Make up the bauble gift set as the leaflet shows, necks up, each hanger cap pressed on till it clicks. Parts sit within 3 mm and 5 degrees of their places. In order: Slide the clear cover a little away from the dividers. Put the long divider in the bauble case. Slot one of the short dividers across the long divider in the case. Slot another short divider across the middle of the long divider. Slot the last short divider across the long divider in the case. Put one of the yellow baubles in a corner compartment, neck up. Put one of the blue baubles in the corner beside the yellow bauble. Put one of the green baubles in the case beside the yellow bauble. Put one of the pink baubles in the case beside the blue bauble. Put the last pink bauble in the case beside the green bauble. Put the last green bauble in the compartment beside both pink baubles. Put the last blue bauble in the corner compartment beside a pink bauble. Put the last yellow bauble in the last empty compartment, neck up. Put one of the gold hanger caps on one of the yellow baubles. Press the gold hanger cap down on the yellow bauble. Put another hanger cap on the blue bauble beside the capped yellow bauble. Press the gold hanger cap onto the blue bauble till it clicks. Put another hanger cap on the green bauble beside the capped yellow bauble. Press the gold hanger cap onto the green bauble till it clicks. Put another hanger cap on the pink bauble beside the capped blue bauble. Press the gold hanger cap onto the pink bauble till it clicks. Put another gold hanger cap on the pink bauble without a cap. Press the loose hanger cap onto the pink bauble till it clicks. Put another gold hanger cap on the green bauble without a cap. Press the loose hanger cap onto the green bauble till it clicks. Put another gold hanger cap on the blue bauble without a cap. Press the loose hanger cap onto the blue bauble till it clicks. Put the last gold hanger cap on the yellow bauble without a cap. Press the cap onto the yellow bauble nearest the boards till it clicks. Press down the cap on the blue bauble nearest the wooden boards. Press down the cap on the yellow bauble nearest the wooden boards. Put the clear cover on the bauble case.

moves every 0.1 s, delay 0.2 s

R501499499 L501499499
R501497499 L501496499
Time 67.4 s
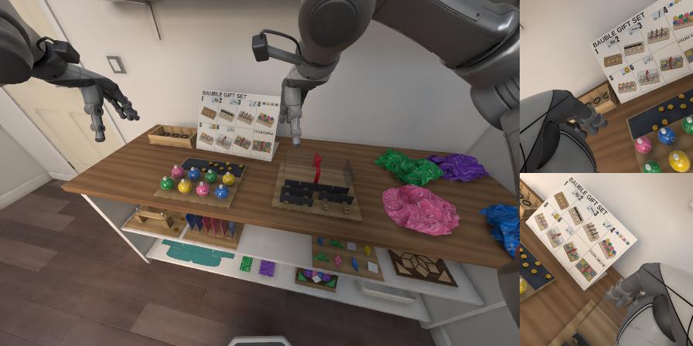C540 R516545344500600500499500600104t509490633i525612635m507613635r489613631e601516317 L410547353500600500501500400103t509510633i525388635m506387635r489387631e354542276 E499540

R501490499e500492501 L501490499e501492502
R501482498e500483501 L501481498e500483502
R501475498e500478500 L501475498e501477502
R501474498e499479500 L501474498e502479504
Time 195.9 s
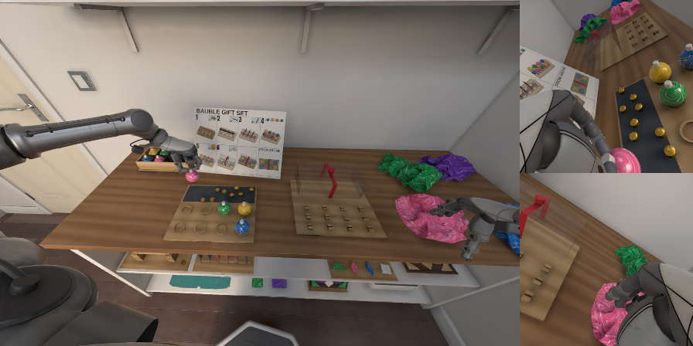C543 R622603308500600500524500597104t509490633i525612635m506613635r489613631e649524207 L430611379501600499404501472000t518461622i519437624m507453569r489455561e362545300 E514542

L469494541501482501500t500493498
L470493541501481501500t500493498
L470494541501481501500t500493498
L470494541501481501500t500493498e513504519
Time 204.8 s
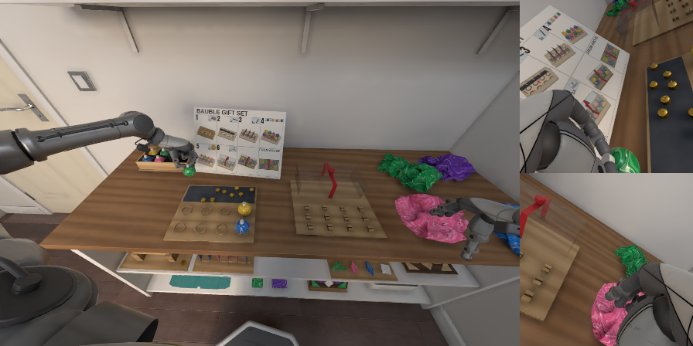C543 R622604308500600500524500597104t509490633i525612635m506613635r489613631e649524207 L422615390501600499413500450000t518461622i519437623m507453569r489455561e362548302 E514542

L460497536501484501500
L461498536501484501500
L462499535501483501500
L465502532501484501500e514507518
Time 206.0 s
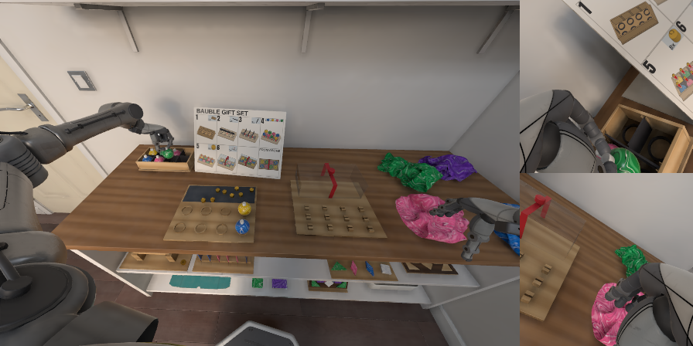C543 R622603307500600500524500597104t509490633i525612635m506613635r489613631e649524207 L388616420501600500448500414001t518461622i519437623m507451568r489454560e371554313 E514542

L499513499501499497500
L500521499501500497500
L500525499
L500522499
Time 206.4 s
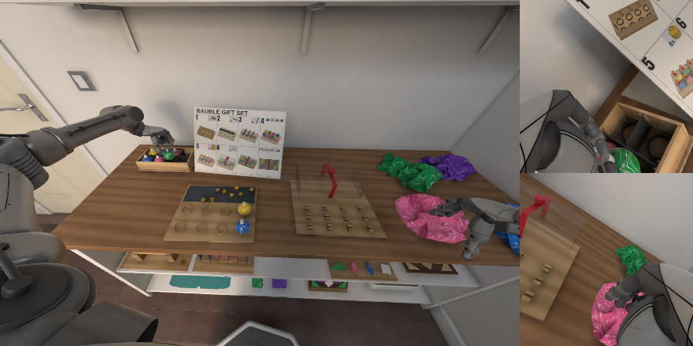C543 R622603308500600500524500597104t509490633i525612635m506613635r489613631e649524207 L388619420503600501449502414001t518461622i519437623m507451568r489454560e371556313 E514542

L500515499t500495499i501506498
L500507499t500498499i500502499
Lt500501500i500499500
hold
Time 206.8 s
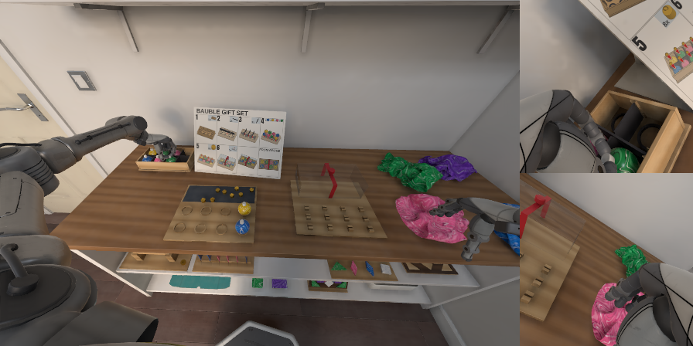C543 R622603307500600500524500597104t509490633i525612635m506613635r489613631e649524207 L388629420504600501449503414001t518461622i519437623m507451568r489454560e372561314 E514542

Lt500501500i500499500
L501500499t500501500i500499500
Lt500503500i500497500
Lt499507500i499493500m500501504r500501503
Lt499508500i499494500m500502507r500502506
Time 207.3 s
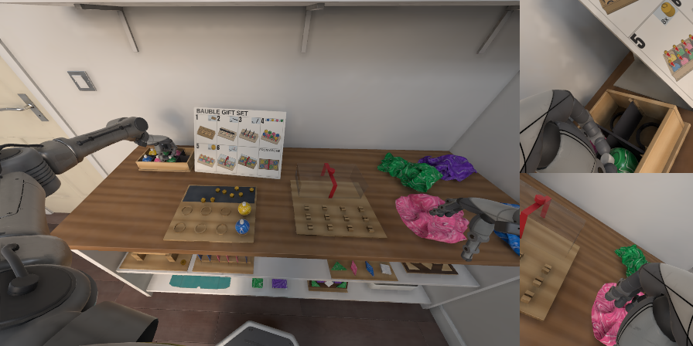C543 R622603308500600500524500597104t509490633i525612635m506613635r489613631e649524207 L388629420504600501449503414004t517463622i519435624m507451568r489454560e372562314 E514542

L500497499i499497500m500502508r500503507
L500489498500501499500t500501500m500501508r500502507
L503480496500504500500r500501505
L512476488500511500500m500499504
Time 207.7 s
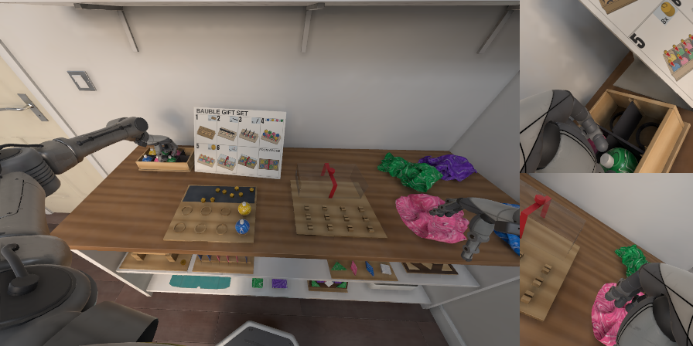C543 R622603307500600500524500597104t509490633i525612635m506613635r489613631e649524207 L388629420504600501449503414013t516471622i518429624m507453575r489456567e372562314 E514542

L522476479501516500500r500500502
L531483470500519500500e490487488
L537490464500519500500e490488488
L541495462500519500500e490492487
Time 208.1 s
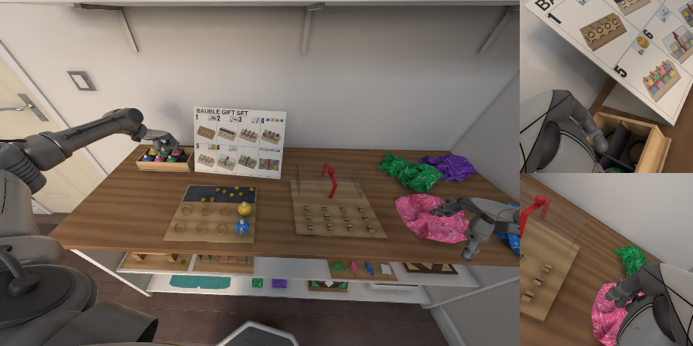C543 R622603307500600500524500597104t509490633i525612635m506613635r489613631e649524207 L395620414504600501434504425012t516470622i518429624m507453580r489457571e369557311 E514542

L542499461499519500500e493494491
L542501461499519500500
L541499461499518500500
L542500460499518500500
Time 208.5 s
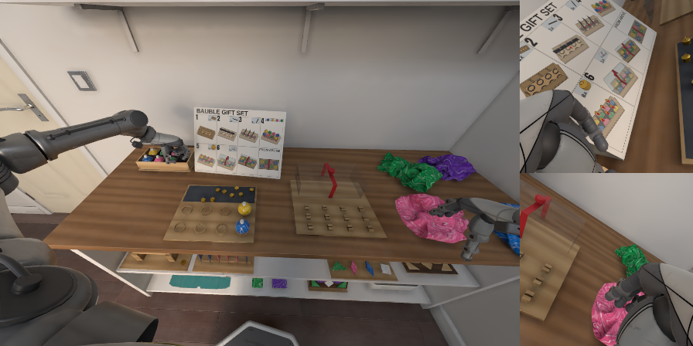C543 R622604308500600500524500597104t509490633i525612635m506613635r489613631e649525207 L412619398503600501416503446012t516470622i518429624m507453580r489457571e364553305 E514542

L542500460499519500500
L541500461500519500500
L541500461500518499500
L542500461499518499500e504503508
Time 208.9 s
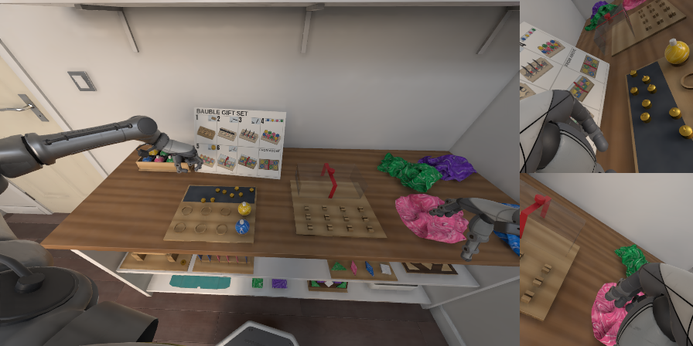C543 R622604308500600500524500597104t509490633i525612635m506613635r489613631e649524208 L430619382502600500404502471012t516470622i518429624m507453580r489457571e363551303 E514542

L542500461499518500500
L542499461499519500500
L542500461499519500500
L542500461500518500500
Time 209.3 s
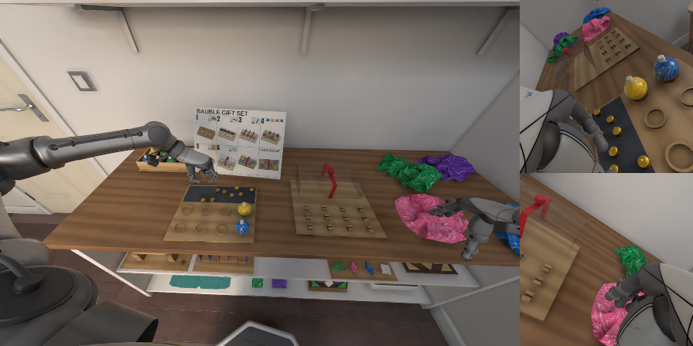C543 R622604308500600500524500597104t509490633i525612635m506613635r489613631e649525208 L448619366501600500400501497012t516470622i518429624m507453580r489457571e364552304 E514542

L542500461500518500500
L541500461500518500500e518513521
L540501461499518500500e521514523
L539502463499518500500e525516525
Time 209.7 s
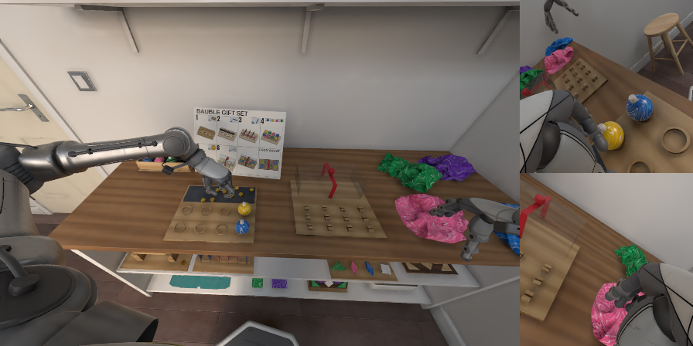C543 R622604308500600500524500597104t509490633i525612635m506613635r489613631e649525208 L466619349500600500403500525012t516470622i518429624m507453580r489457571e369557311 E514542

L535505467500517500500
L524508477500513500500
L512508487500509499500
L504505494500504499500
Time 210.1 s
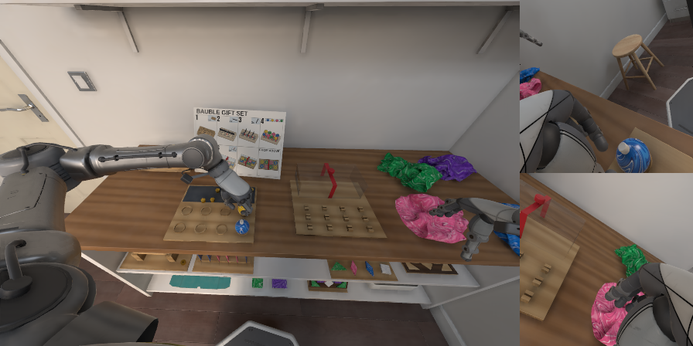C543 R621604308500600500524500597104t509490633i525612635m506613635r489613631e649524208 L482621334499600500413499549012t516470622i518429624m507453580r489457571e378563321 E514542

hold
hold
L499499500
hold
hold
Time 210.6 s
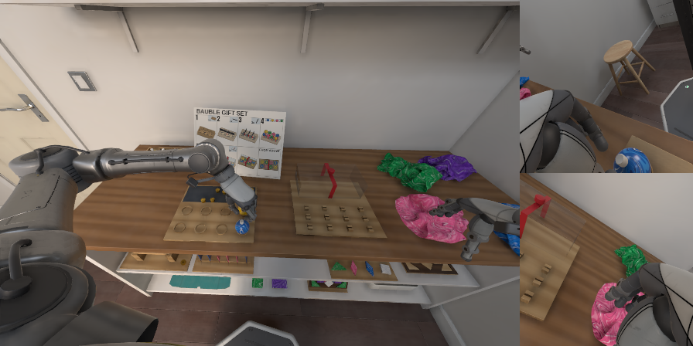C543 R621604308500600500524500597104t509490633i525612635m506613635r489613631e649524208 L484623332500600500415500553012t516470622i518429624m507453580r489457571e382566323 E514542

L499499500
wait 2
L499500499
L498504495500501500500
L498509491i500502500
L499513492t501496500i501505500
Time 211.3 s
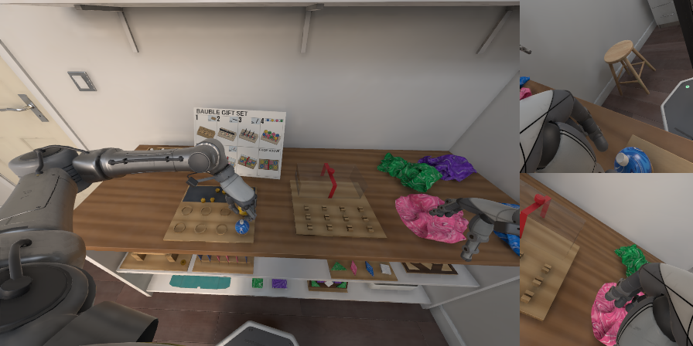C543 R621604308500600500524500597104t509490633i525612635m506613635r489613631e649524207 L484623333500600500415500553012t516470622i518429624m507453580r489457571e381566323 E514542

L499513496
L499508498t501496501i501505500
Lt500496501i500505500
Lt500496500i500505500
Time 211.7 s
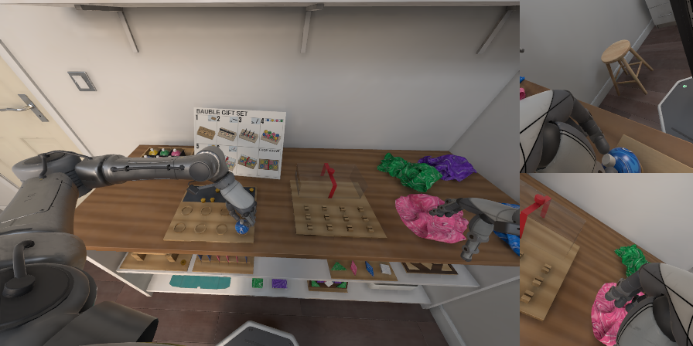C543 R621604308500600500524500597104t509490633i525612635m506613635r489613631e649524208 L484629330500600500416500554007t517466622i519433624m507453580r489457571e381569322 E514542

Lt501495500i500505500
L499499500t500500499i501505500
L499492500500499500500i500503500
L497484502500497500500t501496498i501503498r500500499
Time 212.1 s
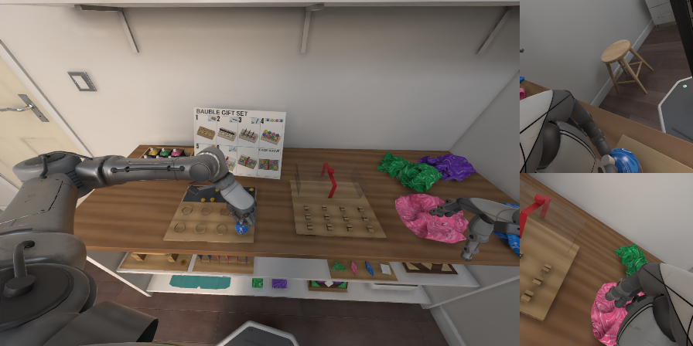C543 R621604308500600500524500597104t509490633i525612635m506613635r489613631e649524208 L484629330500600500416500554002t517464623i519437625m507453580r489457571e381570322 E514542

L491476510500493500500t501491498i501505497m500500497r500500497
L483471520500488500500t501489498i501507496
L476473529500485499500t501491498m500500496r500500497
L472478535500485499500t501492498m500500497r500500497
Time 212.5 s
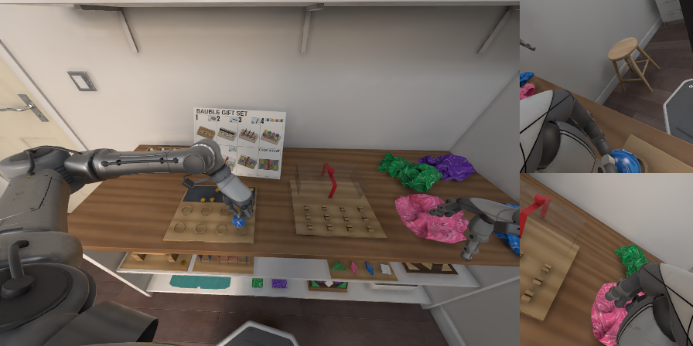C543 R621604308500600500524500597104t509490633i525612635m506613635r489613631e649524207 L481621333500600500412500547001t518463622i519438624m507452579r489457569e379565321 E514542

L470484539500486500500t501492497i502508496m500500497r500500497
L469486540500486501500t501492497m500500497r500500497
L469487540500486501500e492485492
L469488539500486500500t501492498i501508496m500500497r500499497
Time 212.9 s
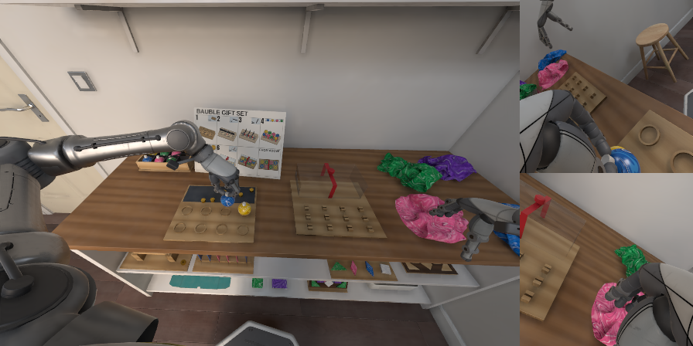C543 R622604308500600500524500597104t509490633i525612635m506613635r489613631e649524207 L468612351500600500403500524001t518462622i519438624m507452574r489457565e371555313 E514542

L470487539501486500500
L469487539501487501500t501492498m500500497r500499497
L469487540501487501500
L469488540500486500500t501492497m500500497r500499498
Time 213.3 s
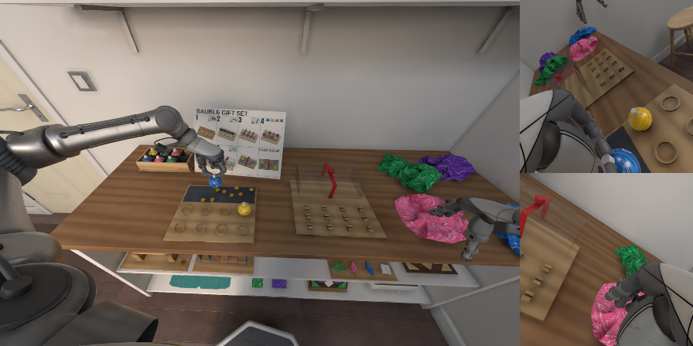C543 R622604308500600500524500597104t509490633i525612635m506613635r489613631e649524208 L454606369500600499400500504001t518462622i519438624m507452571r489456562e369551311 E514542

L470488539500486500500
L470487539501486501500
L470487539501486501500t501492497m500499499r499498500
L470487539501486501500e508497509
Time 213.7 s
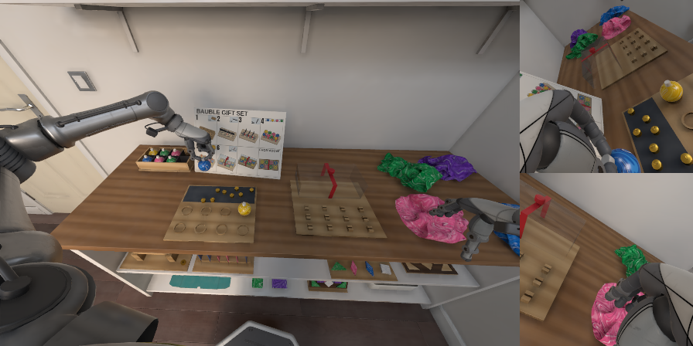C543 R622604308500600500524500597104t509490633i525612635m506613635r489613631e649524207 L443602384501600499401501486000t518462622i519438624m507452568r489455560e369550311 E514542

L470487539501487501500e510498511
L470487540501487501500e513499513
L469488539501486501500e514499515
L470488539501486501500e517500517
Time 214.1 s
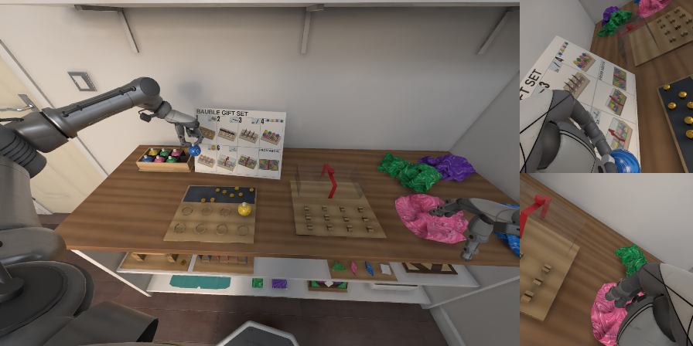C543 R622604308500600500524500597104t509490633i525612635m506613635r489613631e649525207 L429597402501600499406500466001t518462622i519438624m507451567r488453561e372549315 E514542

L470487539501486501500e521500521
L470491539501485501500e524500523
L472499538501484501500e526501522
L474509535501482501500
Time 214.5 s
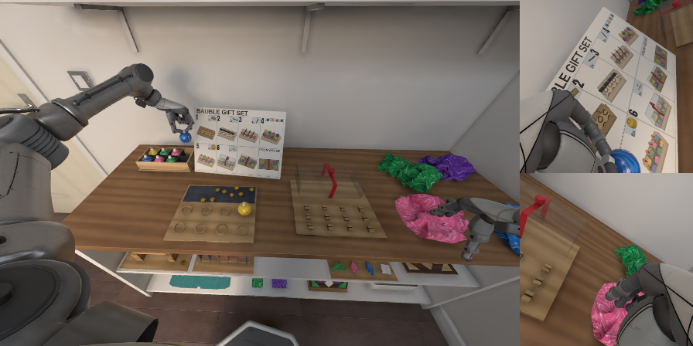C543 R622603307500600500524500597104t509490633i525612635m506613635r489613631e649524207 L416591419501600499415500447001t518462622i519438624m507451567r488453561e379548322 E514542

L479524528501481502500
L485535520501482502500
L492542511501484501500
L497543504502486501500
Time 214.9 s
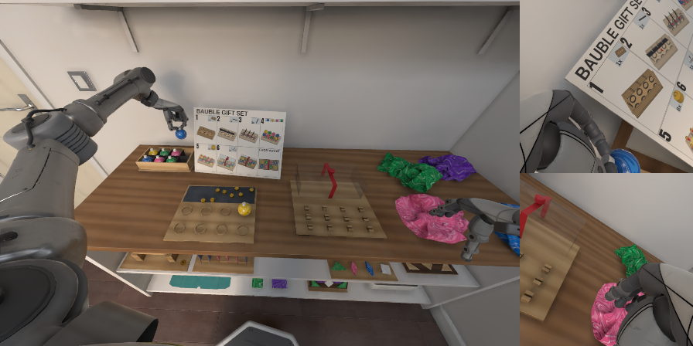C543 R621604307500600500524500597104t509490633i525612635m506613635r489613631e649524207 L405598433501600499432500426001t518462622i519438624m507451567r488453561e388550329 E514542

L500535500502490501500
L501524499501494501500
L502512498
L502503498501499500500
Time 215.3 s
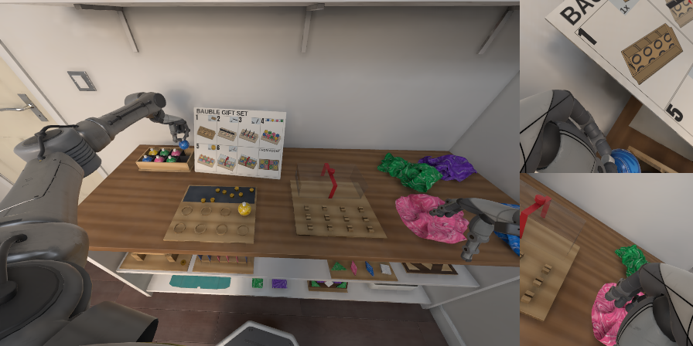C543 R622604307500600500524500597104t509490633i525612635m506613635r489613631e649524207 L404615435500600499447500415001t518462622i519438624m507451567r488453561e387560328 E514542

hold
L500499499
Le504497504
L501499499
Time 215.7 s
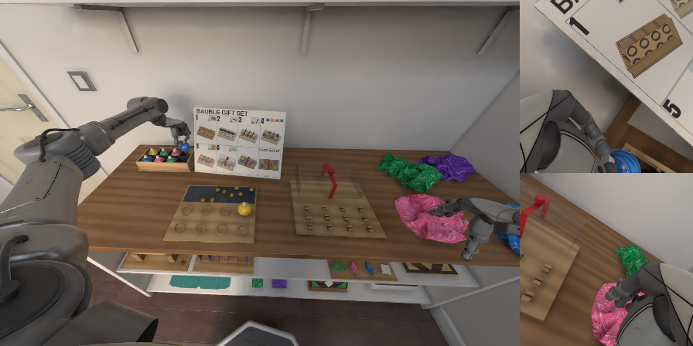C543 R621604307500600500524500597104t509490633i525612635m506613635r489613631e649524207 L404616435500600500448500414001t518462622i519438624m507451567r488453561e386560327 E514542

hold
L500500498
L500505497501500498500
L500511497502500496500
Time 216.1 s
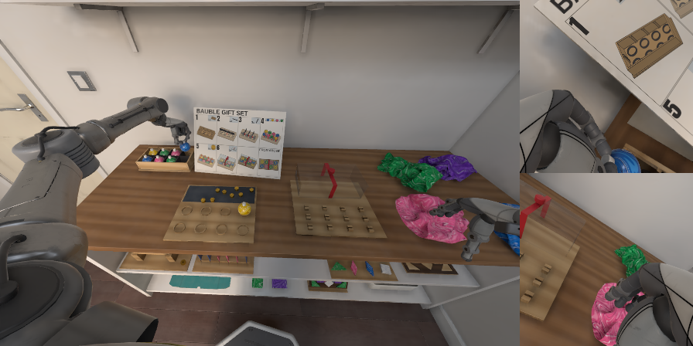C543 R621604307500600500524500597104t509490633i525612635m506613635r489613631e649524207 L404616435500600500448500414001t518462622i519438624m507451567r488453561e386559327 E514542

L500519497502500497500
L500525498
L500523499
L500516499t501494499i501506497
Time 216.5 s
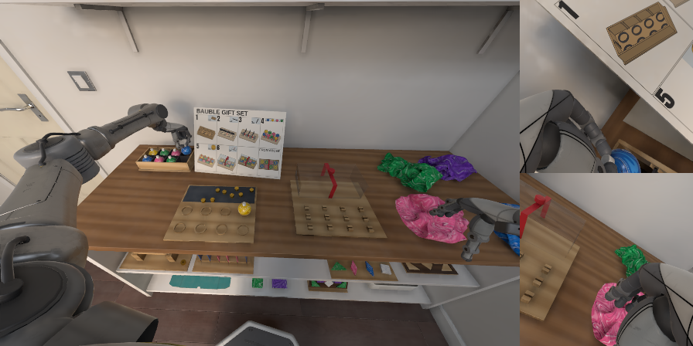C543 R622603307500600500524500597104t509490633i525612635m506613635r489613631e649524207 L404623435504600502448504415001t518462622i519438624m507451567r488453561e385562326 E514542

L500508498t500498499i500502499
L500502498t500501500i500499500
hold
Lt500501500i500499500
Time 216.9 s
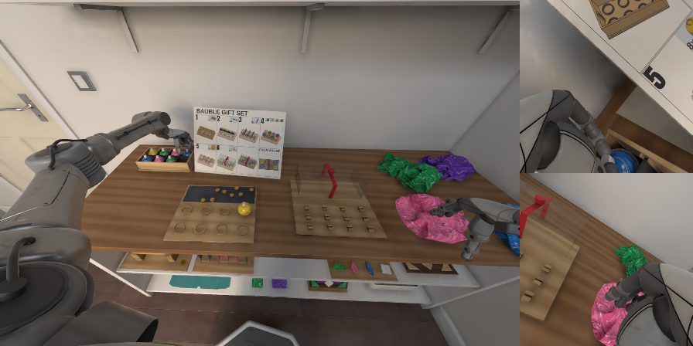C543 R621604307500600500524500597104t509490633i525612635m506613635r489613631e649524207 L404629435504600502448504415002t517463622i519437624m507451567r488453561e386566327 E514542

Lt500501500i500499500
Lt500503500i500497500
Lt499507500i499492500m500501504r500501503
Lt499508500m500501506r501503506
L500497499t499504500i499496500m500501506r501503507
